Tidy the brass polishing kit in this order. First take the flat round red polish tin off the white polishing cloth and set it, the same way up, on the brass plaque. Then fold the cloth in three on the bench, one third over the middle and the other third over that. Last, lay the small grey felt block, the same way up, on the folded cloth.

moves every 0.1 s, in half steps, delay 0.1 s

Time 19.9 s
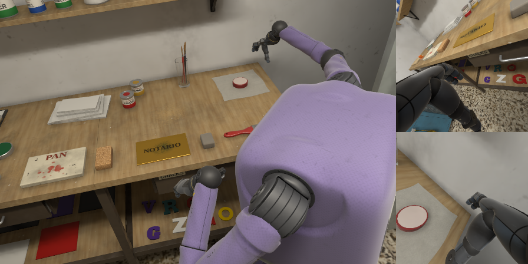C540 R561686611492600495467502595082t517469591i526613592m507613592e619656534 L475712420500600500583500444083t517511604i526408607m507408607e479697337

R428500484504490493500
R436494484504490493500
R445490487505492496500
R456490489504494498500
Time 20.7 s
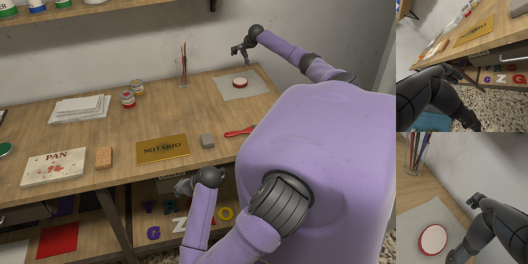C540 R537686607500600499457501590082t517469591i526613592m507613592e600658536 L475712420500600500583500444083t517511604i526408607m507408607e479697337

hold
hold
L501498498
R501506494t500505505i500489508m500489508
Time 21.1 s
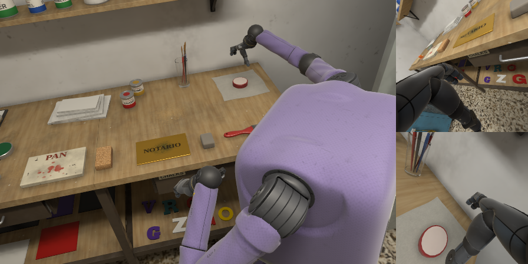C540 R536686607500600500457500590082t517469591i526613592m507613592e600658536 L475712420500600500583500444083t517511604i526408607m507408607e479697337

R501524491t500509508i500492506m500493506
R501544487t500507506i500496502m500498501
R498562483t500499498i500498502m500498502
R498566483t500499498i500496503m500496503e508524493
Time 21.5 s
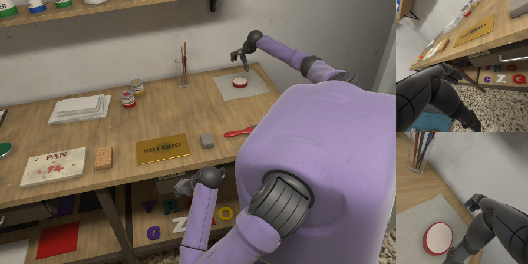C540 R536694606500600500457500590082t517476597i526606597m507606597e602661535 L475712420500600500583500444083t517511604i526408607m507408607e479698337

R497558485t500500499i500496503m500496503e506518494
R500546488t500502502i500497503m500497503
R500538493t500502502i500498501m500498501
R500534496t500502502i500499501m500499501
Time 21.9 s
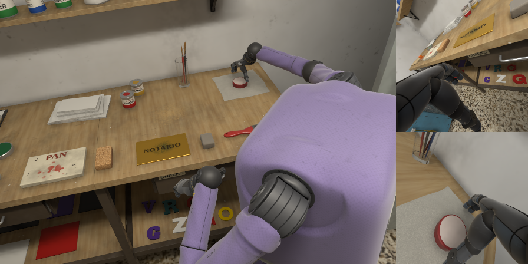C540 R536708603500600500457500590082t517476596i526602601m507602601e604666533 L475712420500600500583500444083t517511604i526408607m507408607e479697337

R501530498t500503502
R501522498t500506503i500494502m500497501
Rt501516507i500485504m500492503
Rt500500501i500501500m500501500
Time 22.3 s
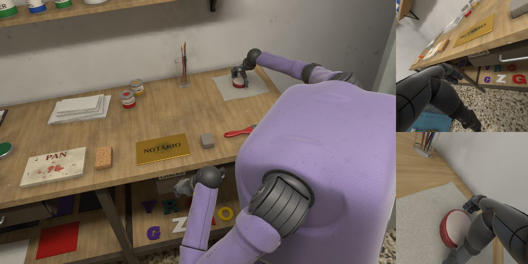C540 R536713603500600500457500590082t517481599i526599602m507599602e603668533 L475712420500600500583500444083t517511604i526408607m507408607e479697337

R502496497
Rt500493497
Rt500502501i500496503m500496503
Rt500505502
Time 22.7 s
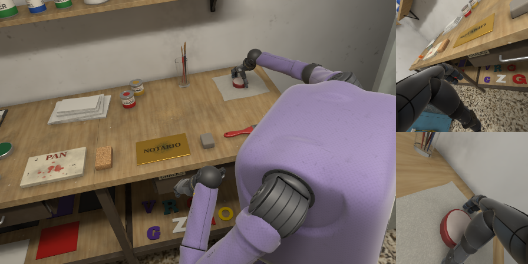C540 R536713603500600500457500590082t517480600i526601602m507601602e604668533 L475712420500600500583500444083t517511604i526408607m507408607e479697337

Ri500494503m500494503
Rt500503501i500494502m500494502
Rt500502501i500494502m500494502
Ri500495501m500495501
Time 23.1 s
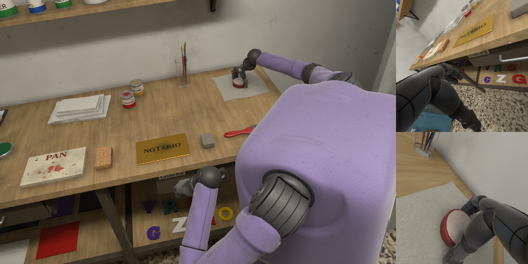C540 R536713603500600500457500590082t517486602i526593606m507593606e604668533 L475712420500600500583500444083t517511604i526408607m507408607e479697337

Rt500503502i500494501m500494501
Rt500503502i500495500m500495500
Rt500504502i500495500m500501500
Rt500505502i500496500m500502500
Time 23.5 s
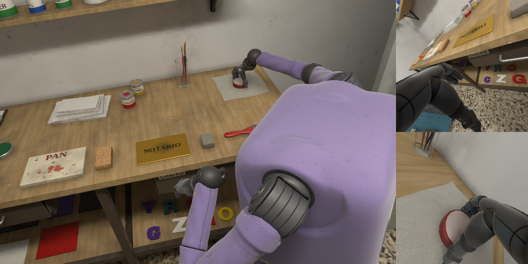C540 R536713603500600500457500590082t517488604i526587607m507587607e604668533 L475712420500600500583500444083t517511604i526408607m507408607e479697337

Ri500495500
Rt500504501
Rt500506501
hold
Rt500502500i500499500m500499500
Rt500507501i500494500m500497500
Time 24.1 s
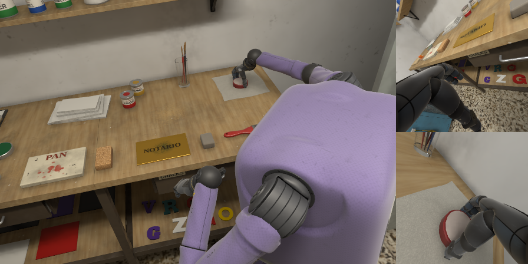C540 R536713603500600500457500590076t517495605i526587607m507587607e604668533 L475712420500600500583500444083t517511604i526408607m507408607e479697337

Rt500513502i500490500m500494500
Rt500515503i500488501m500494501
R499486497t500516502i500487500m500493500
R499464497
R497444494
R489432482500498500500
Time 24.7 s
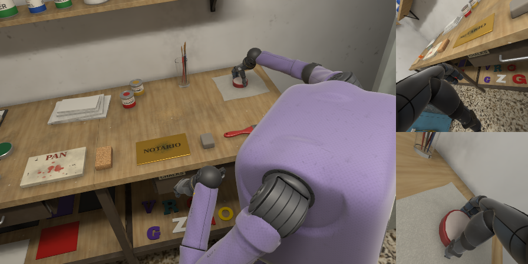C540 R536710603500600500457500590073t517496606i526585607m507585607e604667533 L475712420500600500583500444083t517511604i526408607m507408607e479697337

R473440462500492500500
R452460438500486500500
R438478423500482500500
R433486416500480500500
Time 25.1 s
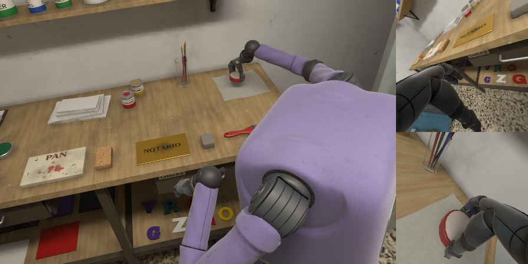C540 R530699596500600500452500588073t517496606i526585606m507585606e604665534 L475712420500600500583500444083t517511604i526408607m507408607e479697337

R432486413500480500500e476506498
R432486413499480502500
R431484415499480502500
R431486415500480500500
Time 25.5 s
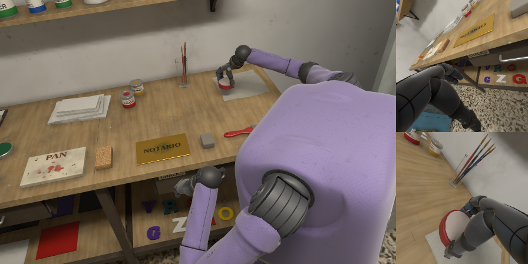C540 R513697575500600500438500578073t517496606i526585606m507585606e597667533 L475712420500600500583500444083t517511604i526408607m507408607e479698337

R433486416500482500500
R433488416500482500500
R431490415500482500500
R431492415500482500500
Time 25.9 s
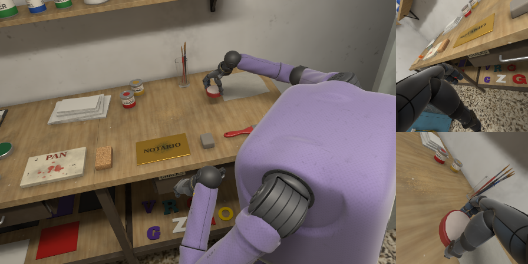C540 R500696559500600500428500570073t517496606i526585606m507585606e590669531 L475712420500600500583500444083t517511604i526408607m507408607e479698337

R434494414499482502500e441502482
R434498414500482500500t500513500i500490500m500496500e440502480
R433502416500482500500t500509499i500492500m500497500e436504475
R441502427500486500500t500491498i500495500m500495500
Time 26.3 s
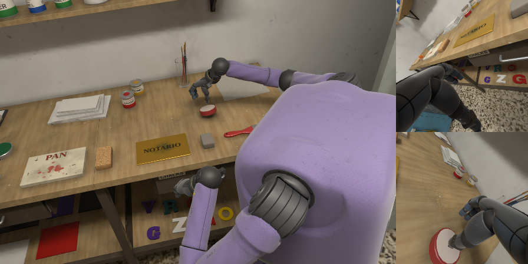C540 R485695541500600500419500559049t517511608i526576607m507576607e577670527 L475712420500600500583500444083t517511604i526408607m507408607e479697337

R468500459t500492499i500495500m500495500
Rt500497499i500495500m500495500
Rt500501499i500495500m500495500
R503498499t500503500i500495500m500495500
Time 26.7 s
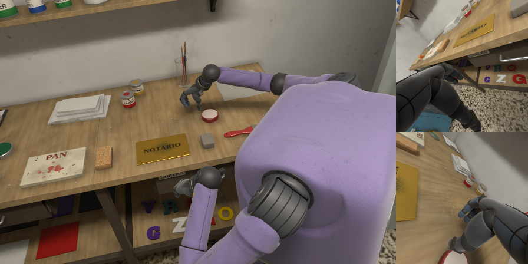C540 R477695531500600500416500554045t517508606i526569607m507569607e570671524 L475712420500600500583500444083t517511604i526408607m507408607e479698337

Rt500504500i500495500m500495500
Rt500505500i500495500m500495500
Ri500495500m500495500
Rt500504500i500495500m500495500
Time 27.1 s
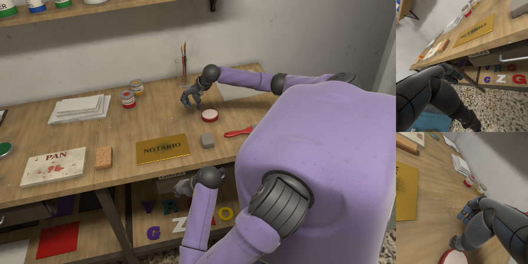C540 R476695531500600500416500554036t517512606i526564607m507564607e569671524 L475712420500600500583500444083t517511604i526408607m507408607e479698337

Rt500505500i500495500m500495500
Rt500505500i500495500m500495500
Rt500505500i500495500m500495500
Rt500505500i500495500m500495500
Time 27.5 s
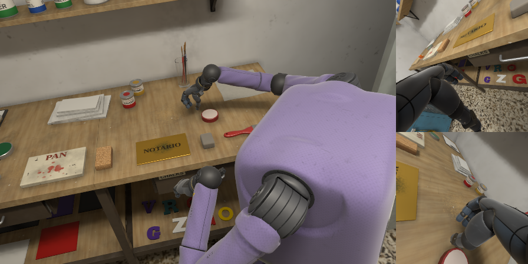C540 R476695531500600500416500554024t517517606i526557607m507557607e569671524 L475712420500600500583500444083t517511604i526408607m507408607e479698337

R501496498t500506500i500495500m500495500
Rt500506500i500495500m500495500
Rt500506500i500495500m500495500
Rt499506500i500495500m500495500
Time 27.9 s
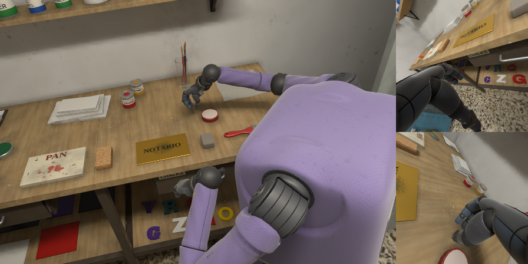C540 R476695531500600500416500554012t517523606i526551607m507551607e569671524 L475712420500600500583500444083t517511604i526408607m507408607e479698337

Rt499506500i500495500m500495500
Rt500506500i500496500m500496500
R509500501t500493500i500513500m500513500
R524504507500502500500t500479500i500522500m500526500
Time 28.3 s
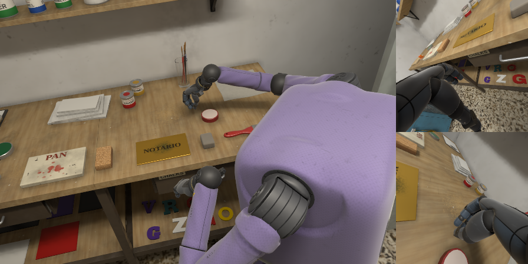C540 R476695531500600500416500554000t517530606i526545607m507545607e569671524 L475712420500600500583500444083t517511604i526408607m507408607e479698337

R539508513t500468500i500534500m500532500
R547510515500504500500t500466498i500538498m500535499
R549512514500504500500t500470494i500532494m500533494
R549514514500504500500t499480494i500522494
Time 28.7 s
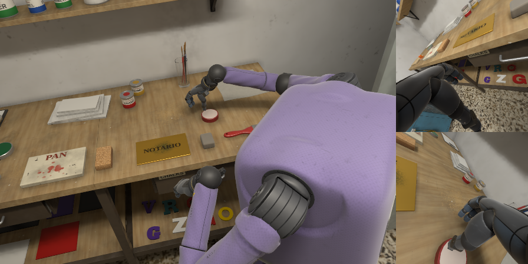C540 R483697533500600500417500556062t517501607i526579608m507579608e576673526 L475712420500600500583500444083t517511604i526408607m507408607e479698337

R548512513500504500500t500487494i500511495m500511495
R541508512
R530506508500502500500
R515502502
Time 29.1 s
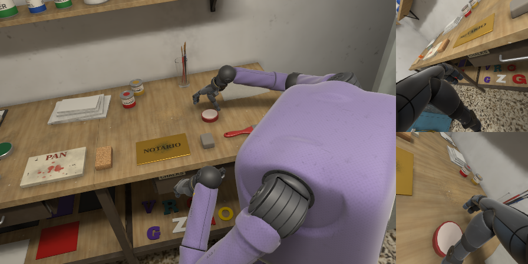C540 R493700537500600500419500558082t517480600i526601601m507601601e586674528 L475712420500600500583500444083t517511604i526408607m507408607e479698337

hold
Rt500500499
hold
hold
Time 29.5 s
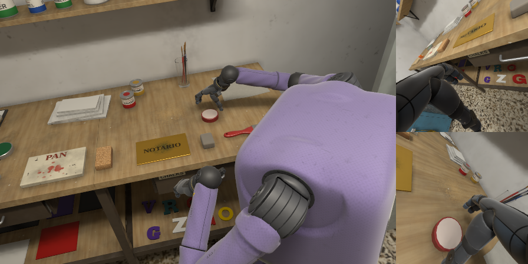C540 R495701537500600500419500558082t517479599i526601601m507601601e588675529 L475712420500600500583500444083t517511604i526408607m507408607e479698337

hold
R502498501
hold
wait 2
R501518498
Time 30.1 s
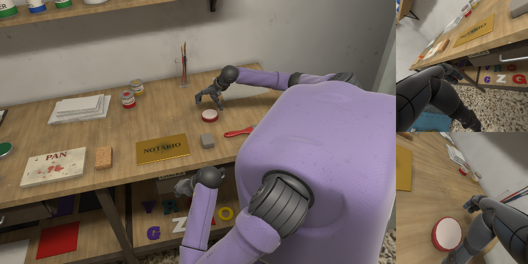C540 R495701538500600500419500558082t517480599i526601601m507601601e588674529 L475712420500600500583500444083t517511604i526408607m507408607e479698337

R499536497
R500542496
R501538498
R501534498
